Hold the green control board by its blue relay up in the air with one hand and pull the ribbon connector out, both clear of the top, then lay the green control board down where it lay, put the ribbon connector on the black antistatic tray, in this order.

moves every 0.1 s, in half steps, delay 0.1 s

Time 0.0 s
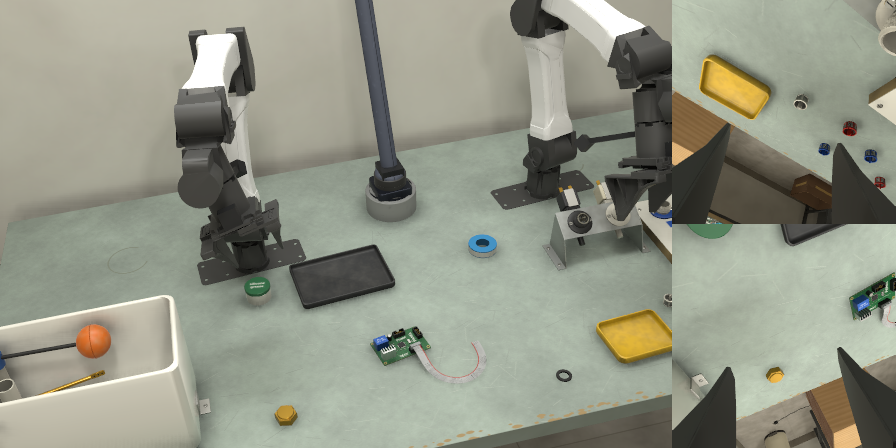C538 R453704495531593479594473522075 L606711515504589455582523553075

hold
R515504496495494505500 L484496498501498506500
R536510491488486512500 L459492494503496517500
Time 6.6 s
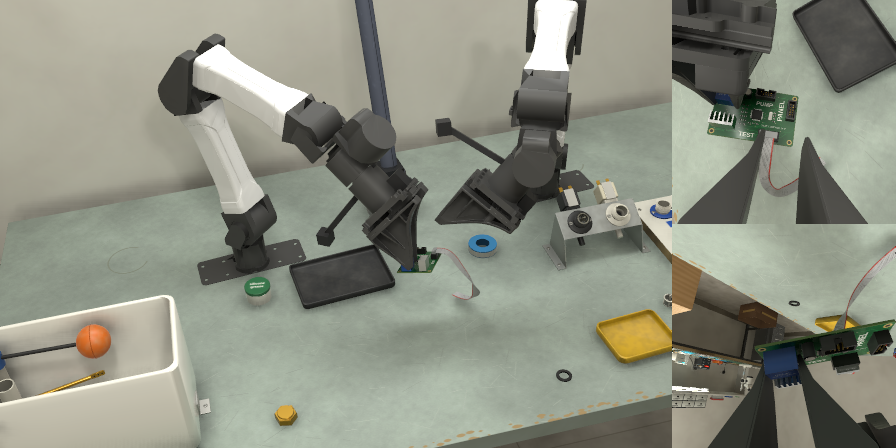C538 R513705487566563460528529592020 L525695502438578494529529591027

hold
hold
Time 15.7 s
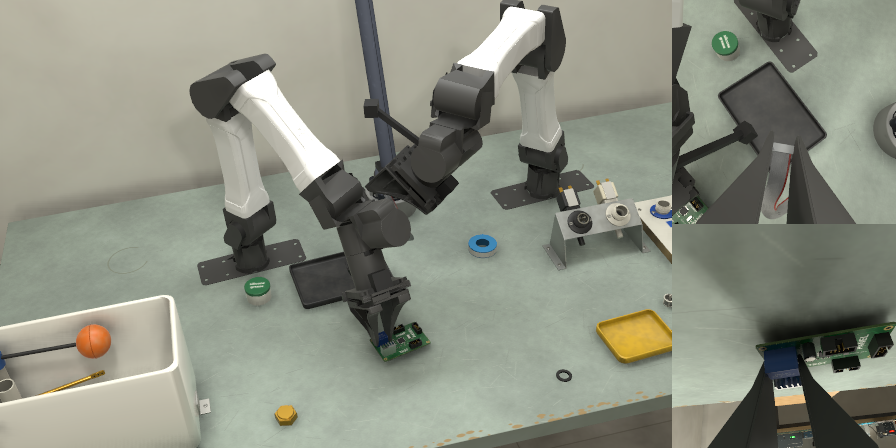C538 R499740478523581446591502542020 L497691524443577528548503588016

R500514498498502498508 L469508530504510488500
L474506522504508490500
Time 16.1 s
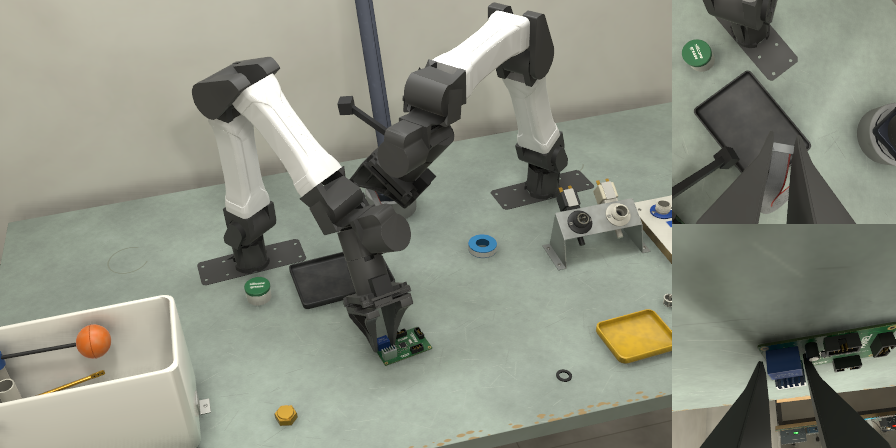C538 R500741477524580445591501542028 L492692529450580533554498584016

hold
hold
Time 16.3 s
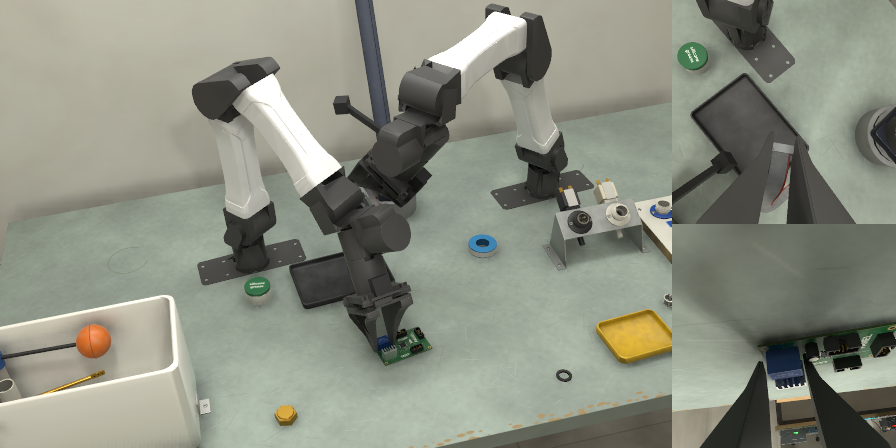C538 R500741477524580445591501542028 L491692530450580534554498584016

R502486498500500500500 L500502498500500500500
R507462495496500497500 L504498499500498500500
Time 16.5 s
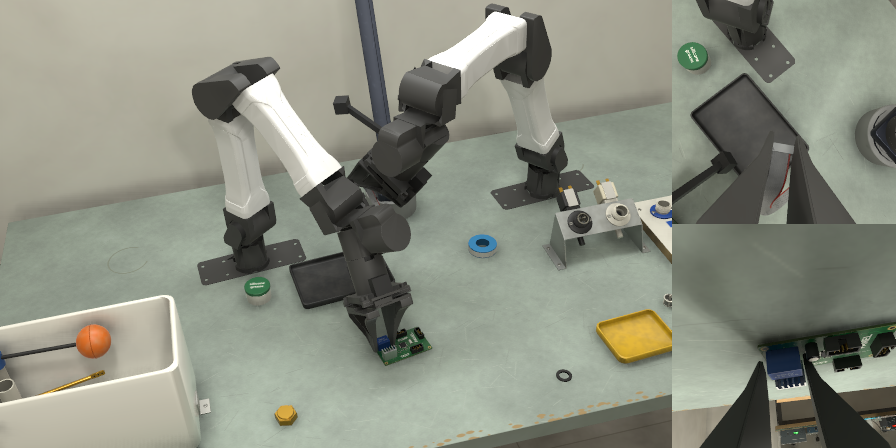C538 R500741477524580445591501542028 L491692530450580534554498584016

R507440493 L520496501502494500500
R501432492 L534500501502488498500
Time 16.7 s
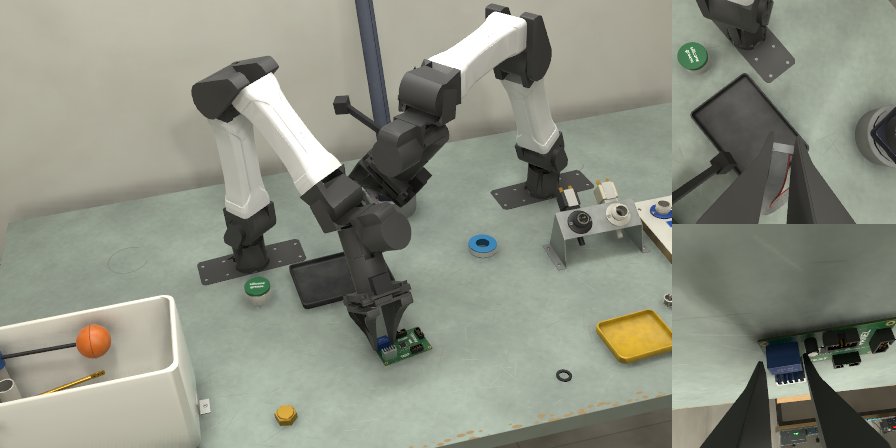C538 R500738477524580445591501542028 L492692529450580533553498585016

R479448491499502496500 L529516498505486497500
R451470492502502498500 L503534492505490495500
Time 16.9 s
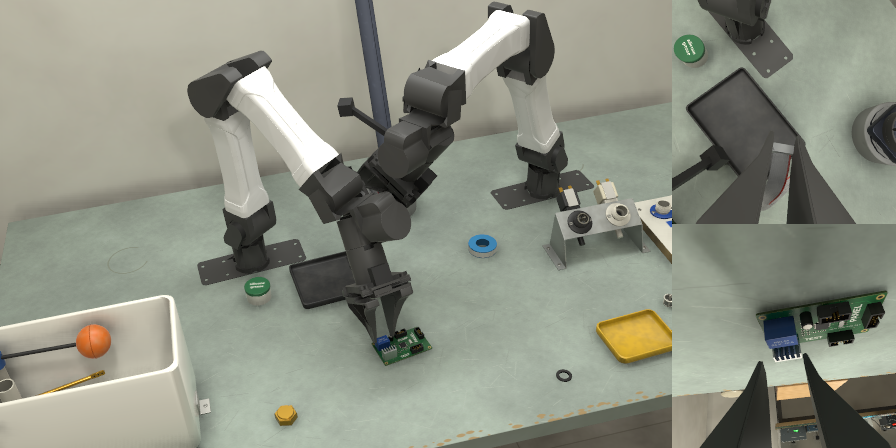C538 R499732477525579444591501542028 L495693529450580533550496587016

R421478488504504499500 L466548483
R403478487504504499500 L440554472500500500500
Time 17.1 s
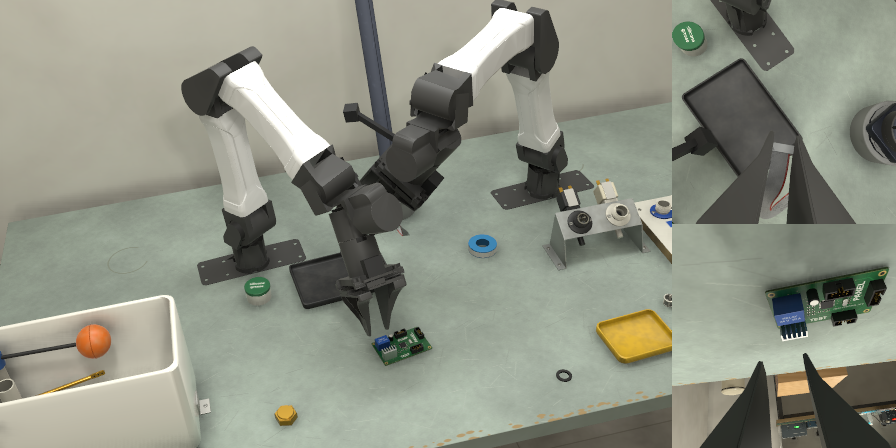C538 R494730475525580445591500541028 L495696529450580533547494588016

R393476485 L422562470498506500500
R397478486 L420566469496508501500
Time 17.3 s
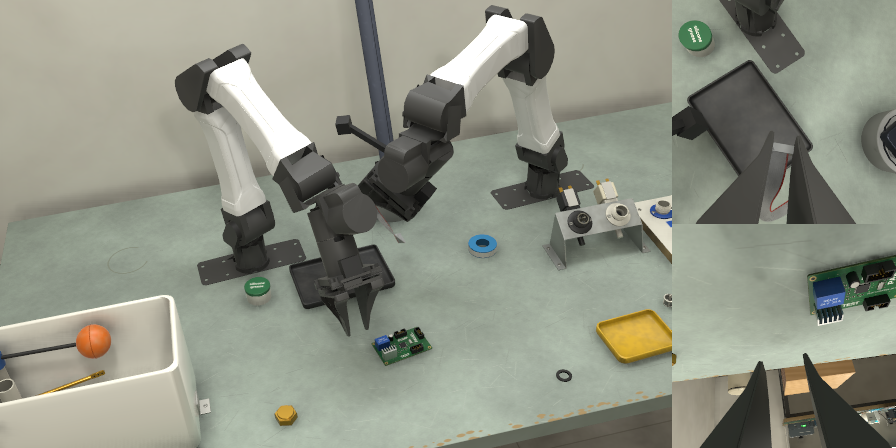C538 R484727473524580445592499539028 L488701526449580533548494588016

R411480488500496502500 L427568472494508501500
R430486495499494504500 L439578476496506501500
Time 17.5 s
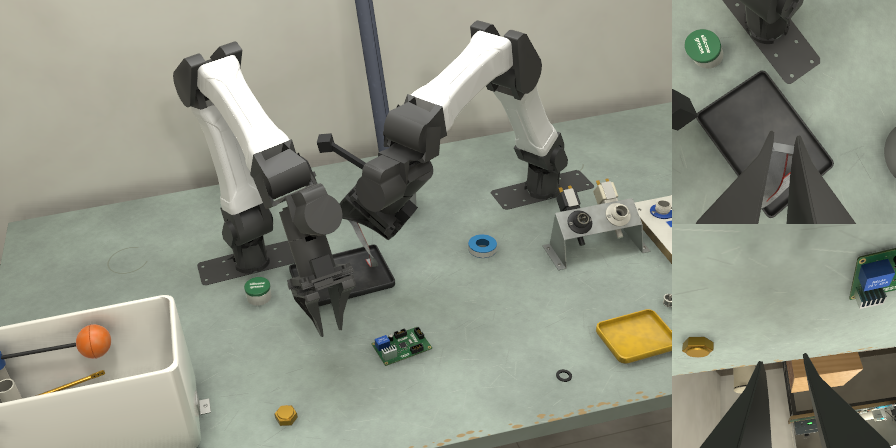C538 R475724471524580445592499539028 L481707523450580533550496586016

R457494501499494504500 L457596487498504500500
R481500505 L478610497500504498500
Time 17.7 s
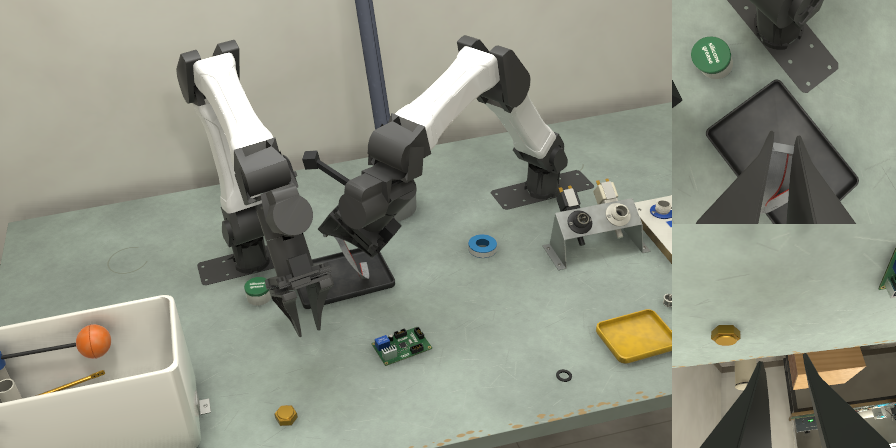C538 R469722470524579444591501541028 L475715521450580533552497586016

L493608505
L499598506
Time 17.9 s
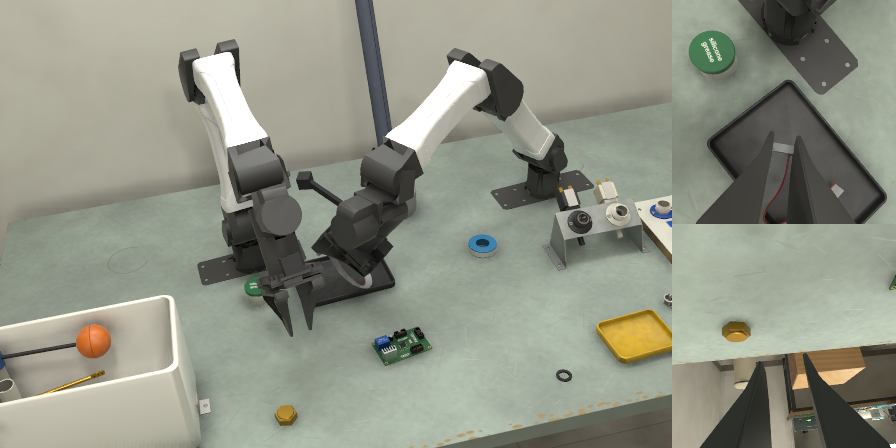C538 R468722470525579444591501542028 L473724521450580533553498585016

L503580507
L501564504
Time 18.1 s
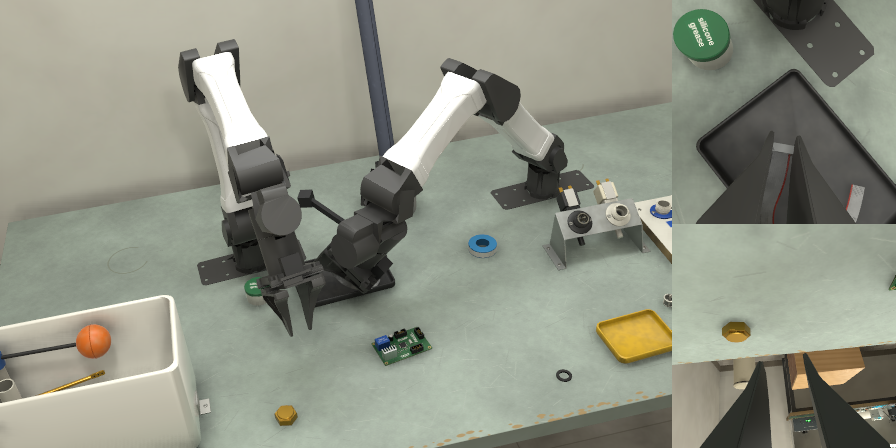C538 R468722470524579444591501542028 L473732521450580533553498585016

L501546504
L503536505
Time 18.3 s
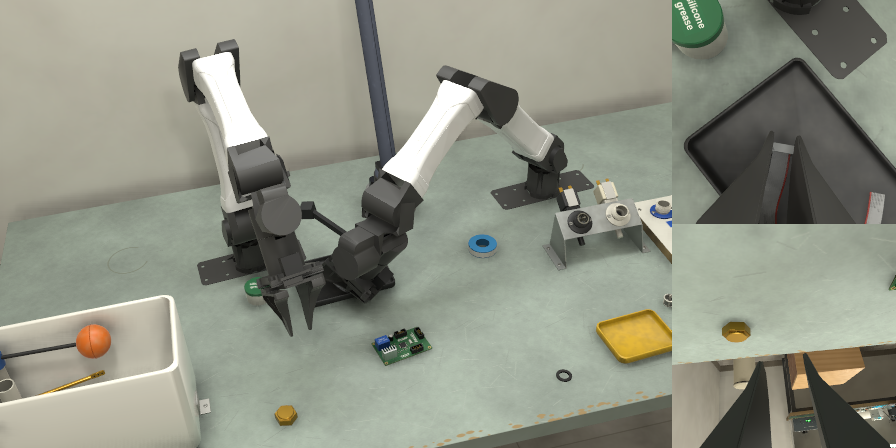C538 R468722470524579444591501541028 L473736521450580533553498585016

hold
hold
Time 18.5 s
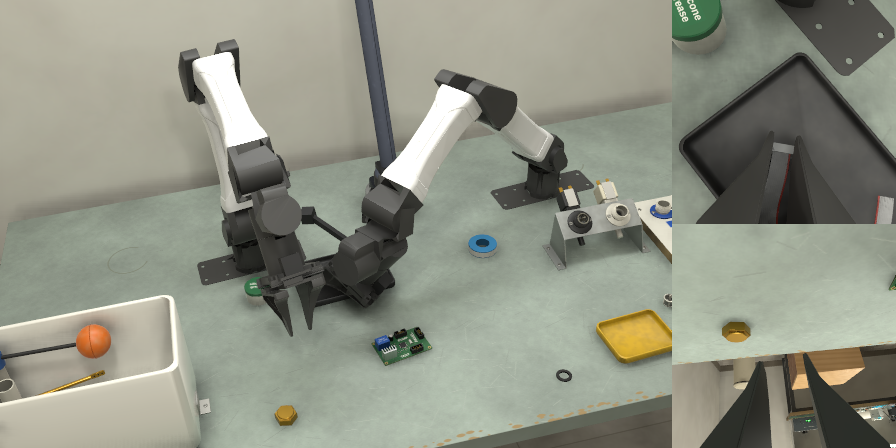C538 R468722470524579444591501541028 L473737521449580533553498585016

L505524505
hold
L505522505501500494514
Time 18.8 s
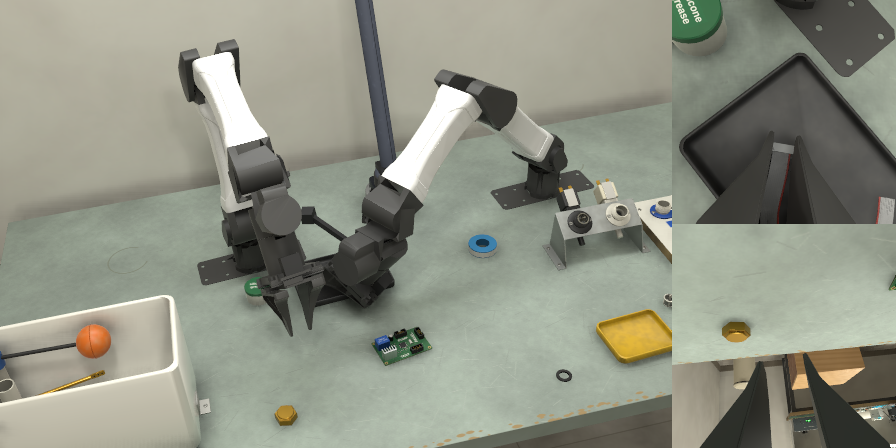C538 R468722470524579444591501541028 L473737521449580533553498585016

L504512503500500498500
L500500500500500500500
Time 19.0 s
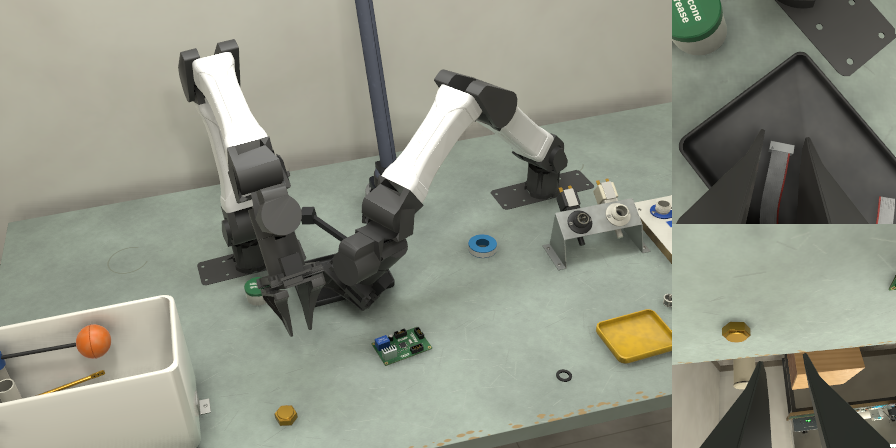C538 R468722470524579444591501541028 L473737521450580533552498585030

L500496502500500502500
L500494500
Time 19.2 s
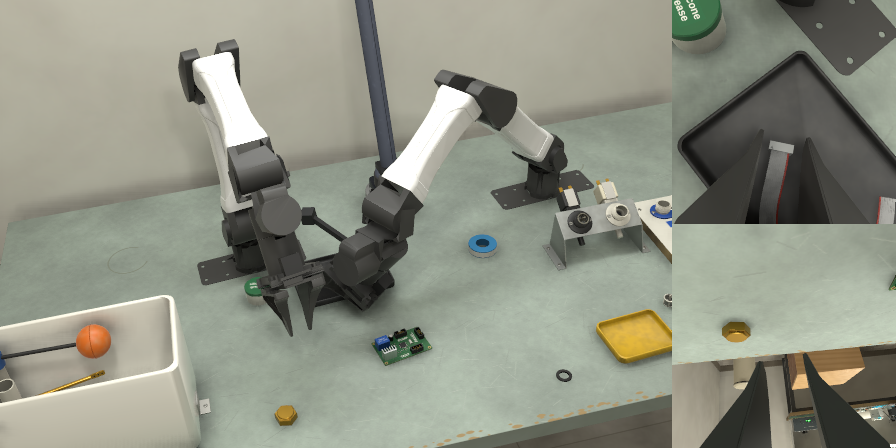C538 R468722470524579444591501541028 L473738521449580533552498585030

L501478496
L505456491497500504500
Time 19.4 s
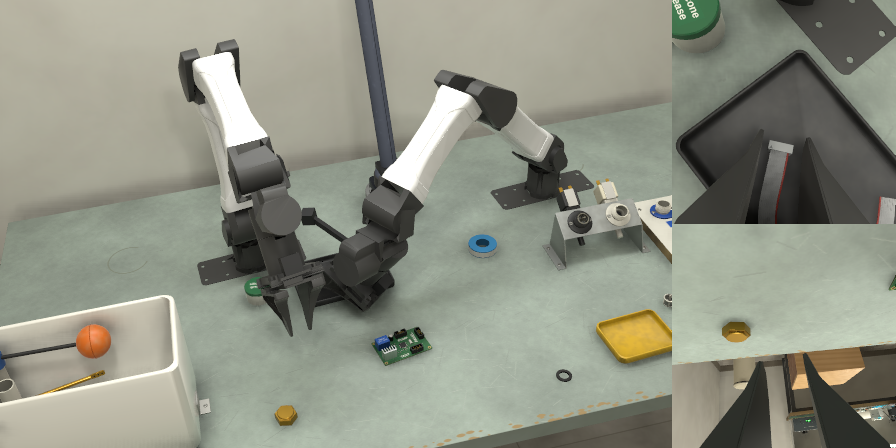C538 R468722470524579444591501541028 L474737521450580533552497585030

L516432486
L529414482497498506500
